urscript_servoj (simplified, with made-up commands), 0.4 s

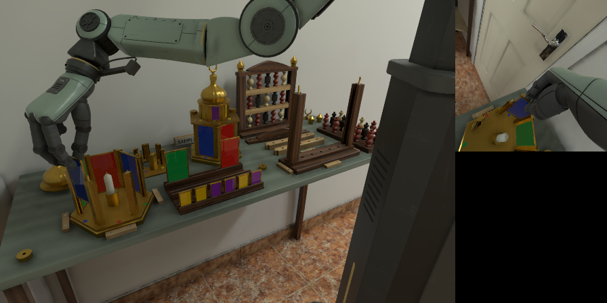R joints -87 38 56 37 -80 -73, -9 659 173, -3 3 -100, -92 39 4, 0, tips 19 47 148, 30 65 149, 8 65 149, -13 52 67. Torso joints 753. Base. Camera -457 284 423, 89 12 -43, 13 -99 -1
servoj([-1.5103, 0.6615, 0.9829, 0.6402, -1.4010, -1.2680])
rq_move(255)
set_thumb([0.019, 0.047, 0.148])
set_index([0.030, 0.065, 0.149])
set_middle([0.008, 0.065, 0.149])
set_ring([-0.013, 0.052, 0.067])
set_torso([0.753])
set_base([0.000, 0.000, 0.0000])

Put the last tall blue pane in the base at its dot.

servoj([-1.5103, 0.6735, 0.8374, 0.6581, -1.2912, -1.3525])
set_thumb([0.019, 0.060, 0.144])
set_index([0.029, 0.059, 0.147])
set_middle([0.007, 0.059, 0.146])
set_base([0.000, 0.000, -0.0005])
